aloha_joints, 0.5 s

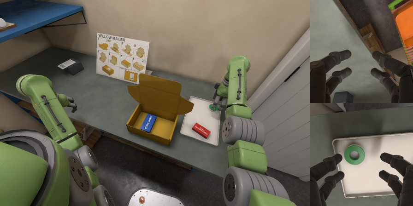R joints 2 42 35 30 53 -138 -119, 667 -218 880, -1 1 -100, -98 18 1, 66, tips 19 -41 146, 18 41 146, -18 41 147, -18 -41 147. L joints 51 -13 75 68 54 -139 -37, 386 564 922, 23 27 -94, -76 64 0, 36, tips 18 26 146, 18 -26 146, -18 -26 146, -18 26 147. Torso joints 617. Base. Head 14 50. Camera 110 20 1459, 62 15 -77, 24 -97 0
[0.882, -0.229, 1.309, 1.181, 0.942, -2.434, -0.644, 0.28, 0.018, 0.026, 0.146, 0.018, -0.026, 0.146, -0.018, -0.026, 0.146, -0.018, 0.026, 0.147, 0.040, 0.735, 0.611, 0.530, 0.925, -2.408, -2.077, 0.52, 0.019, -0.041, 0.146, 0.018, 0.041, 0.146, -0.018, 0.041, 0.147, -0.018, -0.041, 0.147, 0.617, 0.000, 0.000, 0.000, 0.243, 0.871]

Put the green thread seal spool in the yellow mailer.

[0.882, -0.228, 1.309, 1.179, 0.942, -2.435, -0.644, 0.29, 0.018, 0.026, 0.146, 0.018, -0.026, 0.146, -0.018, -0.026, 0.146, -0.018, 0.026, 0.146, 0.044, 0.836, 0.436, 0.538, 0.824, -2.276, -2.232, 0.53, 0.019, -0.041, 0.146, 0.018, 0.042, 0.146, -0.018, 0.042, 0.147, -0.018, -0.042, 0.147, 0.617, 0.000, 0.000, 0.000, 0.241, 0.870]
